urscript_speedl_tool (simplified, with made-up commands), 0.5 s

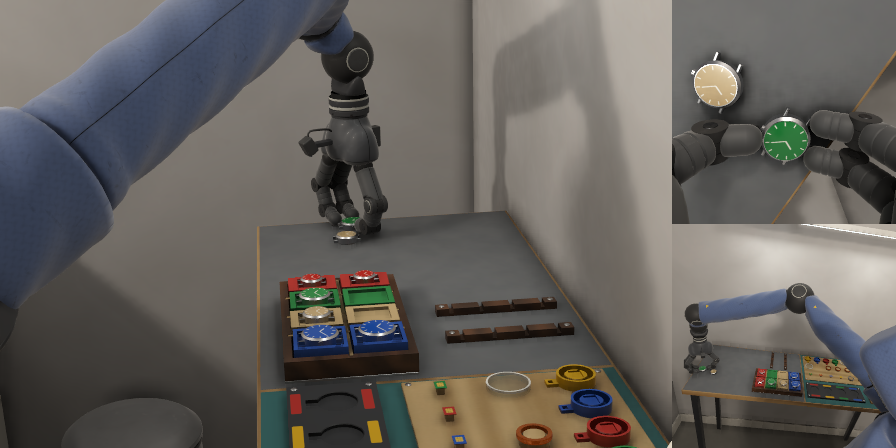R 1 548 1631, -1 100 0, -49 0 87, 33, tips 0 -28 157, 15 29 160, -15 27 159. Base. Camera 550, -1 32 95, 100 5 0

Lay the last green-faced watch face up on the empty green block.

speedl(in_tool([-0.035, -0.039, 0.000, 0.01, -0.01, 0.00]), a=5)
rq_move(210)
set_thumb([0.000, 0.000, 0.000])
set_index([0.000, -0.002, -0.001])
set_middle([0.000, -0.003, 0.001])
set_base([0.000, 0.000, 0.000])
